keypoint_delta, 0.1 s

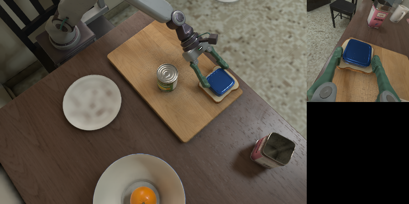R 174 785 374, 60 54 -60, -70 0 -71, 78. Camera 848, -3 94 34, 100 3 0

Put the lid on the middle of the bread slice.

R500502500496501496503501503
